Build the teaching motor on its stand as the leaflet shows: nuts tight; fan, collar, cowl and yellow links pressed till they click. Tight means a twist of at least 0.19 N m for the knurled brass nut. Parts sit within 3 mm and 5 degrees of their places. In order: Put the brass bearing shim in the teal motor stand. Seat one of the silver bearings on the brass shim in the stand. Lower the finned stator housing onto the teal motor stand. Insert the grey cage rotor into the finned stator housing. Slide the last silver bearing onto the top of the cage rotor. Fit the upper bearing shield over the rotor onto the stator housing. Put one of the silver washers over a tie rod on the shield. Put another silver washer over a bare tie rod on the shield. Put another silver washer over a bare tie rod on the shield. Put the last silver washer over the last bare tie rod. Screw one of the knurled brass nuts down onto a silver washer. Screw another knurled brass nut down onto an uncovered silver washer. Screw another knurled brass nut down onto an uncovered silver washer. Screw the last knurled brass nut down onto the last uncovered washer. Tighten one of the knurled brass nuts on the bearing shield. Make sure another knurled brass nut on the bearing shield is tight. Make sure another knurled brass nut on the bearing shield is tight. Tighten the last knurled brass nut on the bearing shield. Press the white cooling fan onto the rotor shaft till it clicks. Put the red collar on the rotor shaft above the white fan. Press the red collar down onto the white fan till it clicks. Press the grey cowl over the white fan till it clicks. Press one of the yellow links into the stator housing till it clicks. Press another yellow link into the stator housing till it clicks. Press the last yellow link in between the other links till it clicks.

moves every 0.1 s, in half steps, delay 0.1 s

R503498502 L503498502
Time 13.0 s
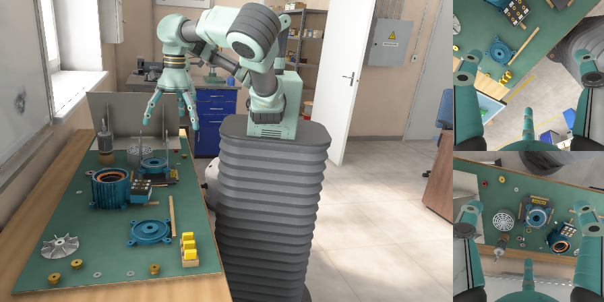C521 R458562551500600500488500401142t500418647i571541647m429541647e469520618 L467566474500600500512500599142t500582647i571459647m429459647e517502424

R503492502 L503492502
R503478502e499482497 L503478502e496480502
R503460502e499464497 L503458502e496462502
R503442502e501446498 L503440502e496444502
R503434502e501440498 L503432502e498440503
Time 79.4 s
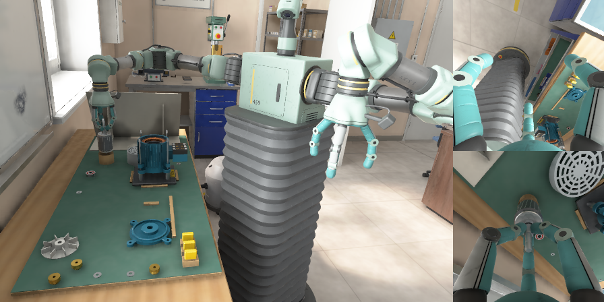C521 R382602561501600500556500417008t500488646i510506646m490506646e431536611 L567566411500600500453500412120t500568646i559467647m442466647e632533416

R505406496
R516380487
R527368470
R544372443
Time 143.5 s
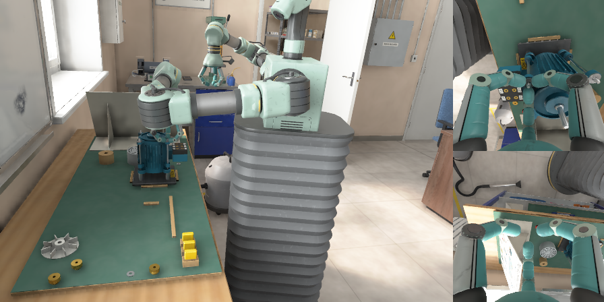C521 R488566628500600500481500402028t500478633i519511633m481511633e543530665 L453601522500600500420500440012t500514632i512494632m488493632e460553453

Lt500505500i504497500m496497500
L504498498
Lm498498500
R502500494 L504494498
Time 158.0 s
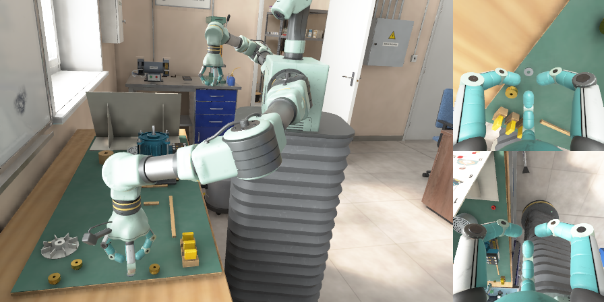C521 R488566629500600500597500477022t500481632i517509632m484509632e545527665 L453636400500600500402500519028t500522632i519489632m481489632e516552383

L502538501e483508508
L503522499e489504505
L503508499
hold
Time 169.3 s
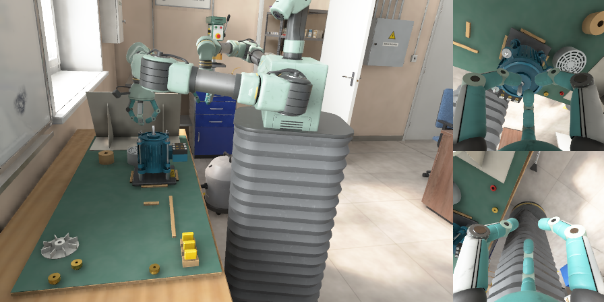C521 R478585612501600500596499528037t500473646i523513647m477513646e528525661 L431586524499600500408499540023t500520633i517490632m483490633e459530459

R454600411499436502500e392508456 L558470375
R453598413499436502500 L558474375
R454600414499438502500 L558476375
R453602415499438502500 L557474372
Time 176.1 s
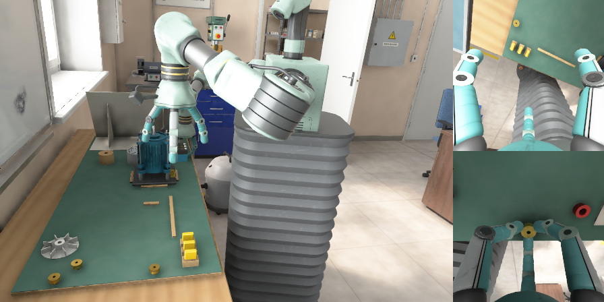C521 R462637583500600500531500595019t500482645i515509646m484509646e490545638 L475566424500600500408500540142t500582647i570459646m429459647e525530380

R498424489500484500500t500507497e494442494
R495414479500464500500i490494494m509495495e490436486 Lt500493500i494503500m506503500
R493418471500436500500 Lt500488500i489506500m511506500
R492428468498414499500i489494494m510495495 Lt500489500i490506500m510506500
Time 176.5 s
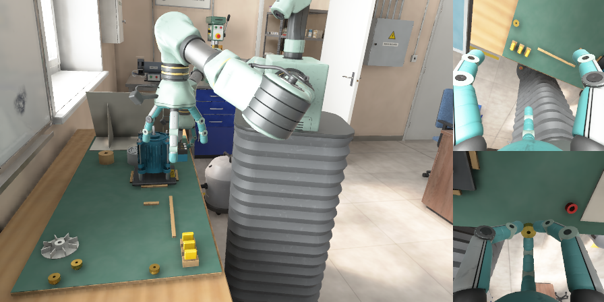C521 R461625581499600500520500598019t500482645i515508646m485509645e490537638 L475566424500600500408500540139t500578647i567461647m433462647e525530380

R490436464500400500500t500508497 Lt500491500i490506500m509505500
R489438463500398500500i489493494m511495495 Lt500494500i490506500m510505500
R488442461500396500500 Lt500495500i490506500m510505500
R486444459500396500500t500508496 Lt500495500i490506500m510506500
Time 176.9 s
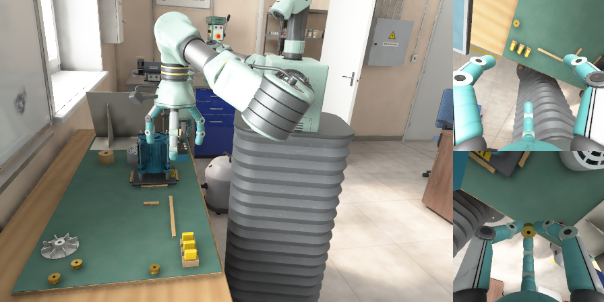C521 R458613574499600500456500590019t500482646i515508646m485509645e487525632 L475566424500600500408500540107t500565647i552470647m448469647e525530380

R486446457500396500500 Lt500493500i490506500m510506500
R487446455500396500500 Lt500492500i490506500m510506500
R487446455500396500500 Lt500491500i490506500m510506500
R485448454500396500500 Lt500491500i490506500m510506500
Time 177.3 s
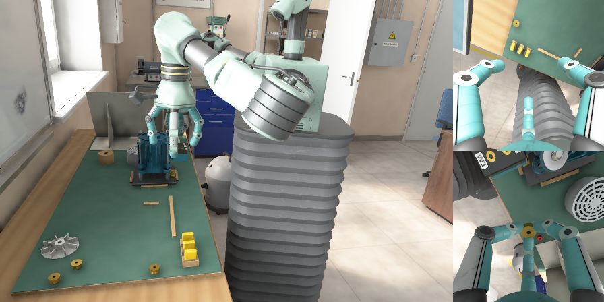C521 R456605567500600500417500555019t500482645i515508646m485509645e484519627 L475566424500600500408500540086t500557647i541476647m458476647e525530380

R485448454500396500500 Lt500491500i489506500m510506500
R485448454500396500500 Lt500492500i494503500m509506500
R486450452500396500500 Lt500489500i495503500m505503500
R486452452500396500500 Lt500488500i497502500m504502500
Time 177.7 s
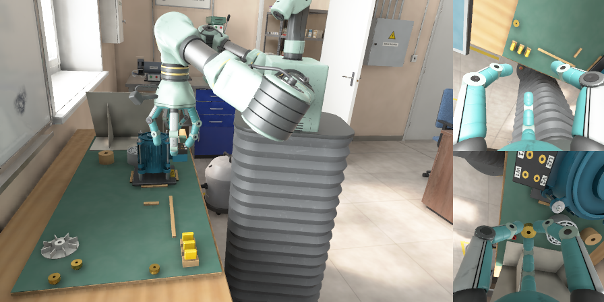C521 R453596559500600500400500497019t500482645i515508646m485509645e482512619 L475566424500600500408500540062t500546647i531482647m469482647e525530380

R486454449500396500500 Li499500500m501501500
R483462450500410500500i488494494m510494495 Lt500497498i494504498m506503498
R485484454500442500500 Lt500497500i499501500m501500500
R490502464 Lt500496499i497501499m503501499
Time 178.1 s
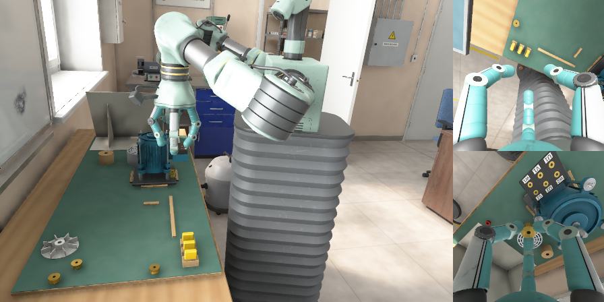C521 R449589549500600500420500440019t500482645i515508646m485508645e479507609 L475566424500600500408500540048t500536646i527485646m474485646e525530380

R496508481 Lt500493499i495503499m505503499
R500504493499498502500 Lt500498500i501499500m498499500
R502500501
Lt500502501i504498501m496498501
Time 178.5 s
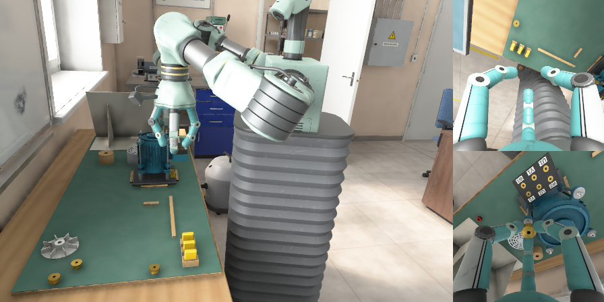C521 R448591546500600500422500438019t500482645i515508646m485508645e477508606 L475566424500600500408500540045t500531646i526485646m474485646e525530380

hold
hold
R501502503
R501508503
R502510504
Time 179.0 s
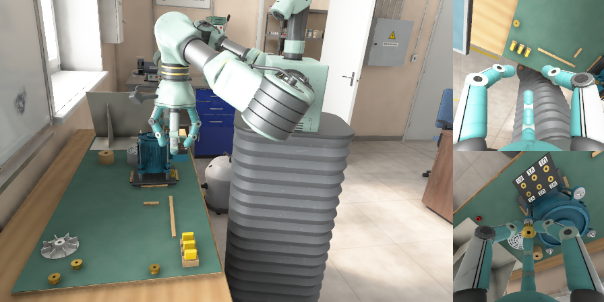C521 R448591546500600500422500438019t500482645i515508646m485508645e477508606 L475566424500600500408500540049t500532647i528484646m472484647e525530380

R502510504
R503510502
R503512502
R503512502
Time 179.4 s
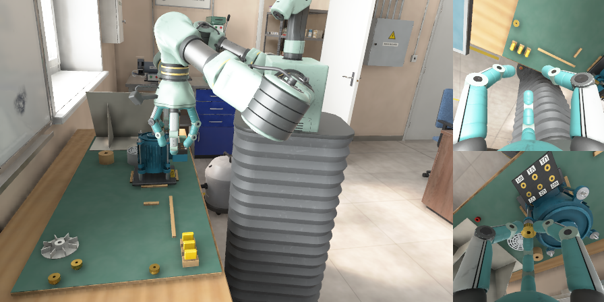C521 R448593546500600500422500438019t500482645i515508646m485508645e477509606 L475566424500600500408500540049t500532647i528484646m472484647e525530380

R503510502
hold
hold
R502502501
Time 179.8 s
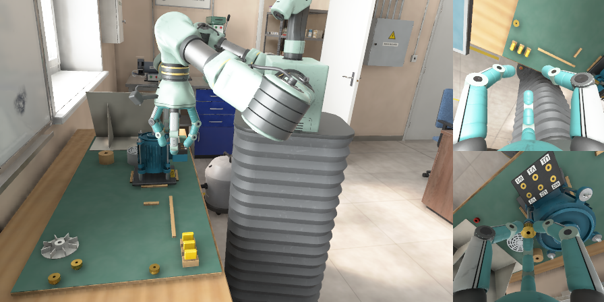C521 R448594546499600500422499438019t500482645i515508645m484508645e476510606 L475566424500600500408500540049t500532647i528484646m472484647e525530380

hold
hold
R502498501
hold
hold
hold
R503498502
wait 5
Rt499509496i490493495m511496495
hold
hold
R502500501500512500500
R502502501500528500500
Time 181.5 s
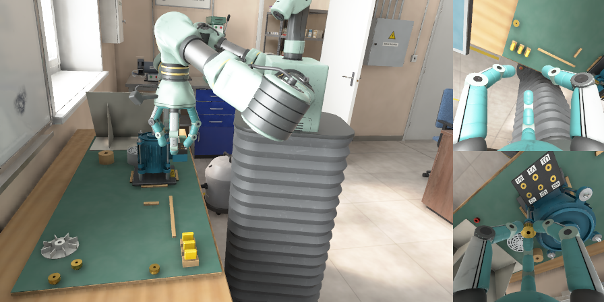C521 R448594546500600500422500438019t500482645i515508646m485508645e477510606 L475566424500600500408500540049t500532647i528484646m472484647e525530380

R502502501500562500500
R502502501500600500500
R502502501500630500500t499509496i488495494m509494495
R502502501498644499500
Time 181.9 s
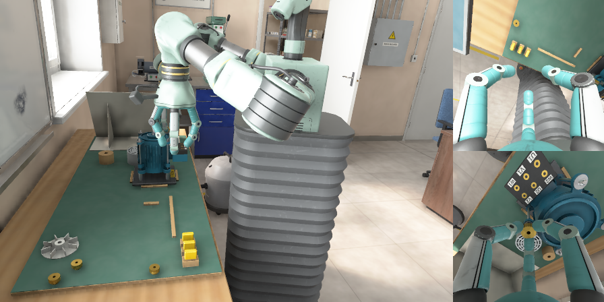C521 R448594546500600500407500463019t500482645i516507646m486510645e476511606 L475566424500600500408500540049t500532647i528484646m472484647e525530380

R503500502500646500500
R503500502500646500500i488498495m509492495
R503500502500648500500
R503500502499648502500
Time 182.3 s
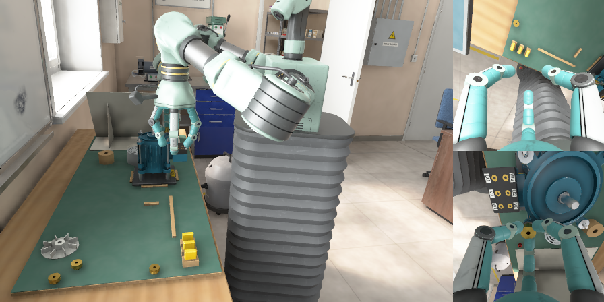C521 R448595546500600500416500554018t500483645i515507645m485510645e476513607 L475566424500600500408500540049t500532647i528484646m472484647e525530380

R503500502499648502500
R503500502500646500500
R503500502498646499500m509491495
R503500502500646500500
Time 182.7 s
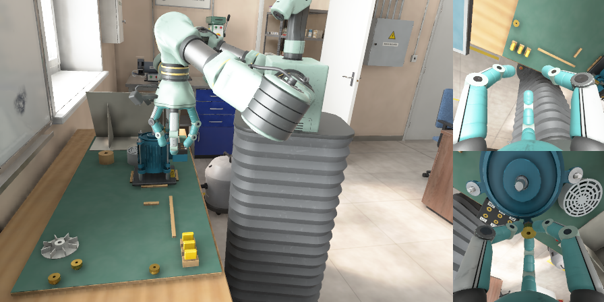C521 R448595546500600500476500597019t500483645i515507645m485510645e476514608 L475566424500600500408500540049t500532647i528484646m472484647e525530380

R503500502500648500500e497510501
R503500502500648500500
R504500501500648500500i488498495m509491494
R504500501500646500500
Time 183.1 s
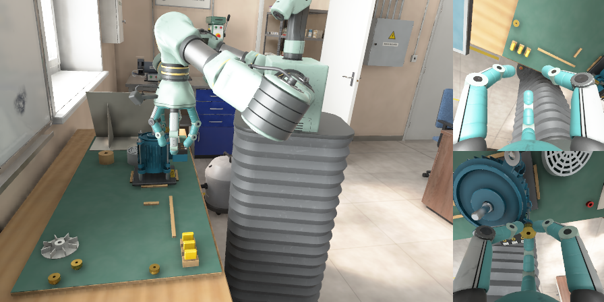C521 R448595546500600500558500582019t500483645i515507645m485510645e475516609 L475566424500600500408500540049t500532647i528484646m472484647e525530380

R504500501500646500500
R504500501500646500500
R504500501499648502500
R504500501499648502500
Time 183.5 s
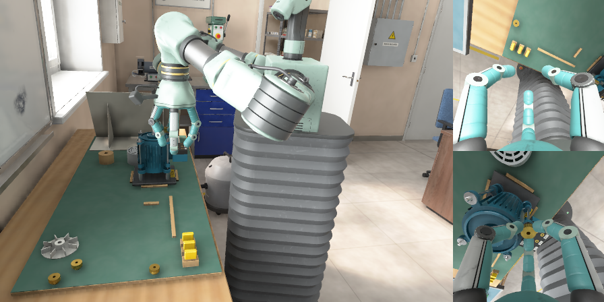C521 R448595547500600500600500499019t500483645i515508645m485509645e475520610 L475566424500600500408500540049t500532647i528484646m472484647e525530380

R503500499499648502500
R503500499498646499500
R503500499498646499500i488499495m510490494
R502500501498646499500
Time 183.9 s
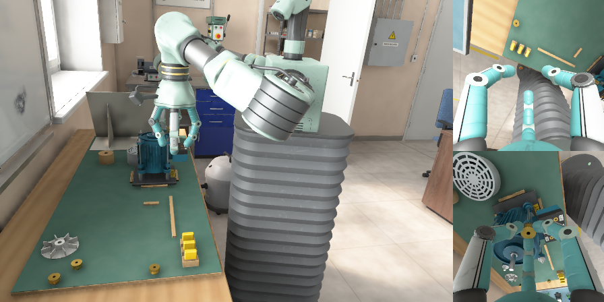C521 R448595547500600500565500424019t500483645i515507645m485509645e474524611 L475566424500600500408500540049t500532647i528484646m472484647e525530380

R502500501500648500500
R502500501500646500500t500508496i490498496m509492495
R502500501500624500500t500504498i496499498m504496498
R502500501500592500500t500499500i501500500m500501500
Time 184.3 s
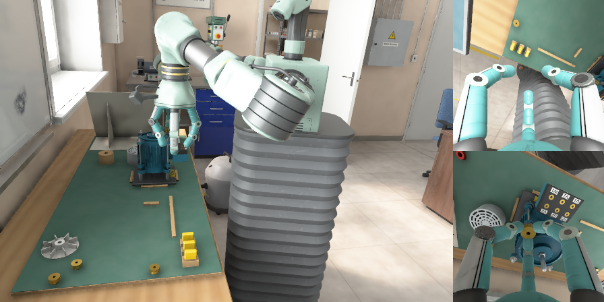C521 R449595546500600500485500401019t500482645i514508645m484508645e474528612 L475566424500600500408500540049t500532647i528484646m472484647e525530380

R502500501500544500500t500498500i502501500m499501500
R501500503500500500500t500498500i502502500m498501500
R502498501500446500500
R502496501499400502500
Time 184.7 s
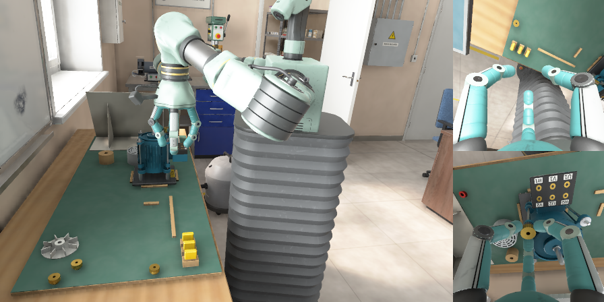C521 R448595546500600500462500408024t500480645i517509645m482510645e474529612 L475566424500600500408500540049t500532647i528484646m472484647e525530380

R502496501499370502500
R503498502500358500500
R502498504500356500500
R503498502500354500500i501500500e502468489
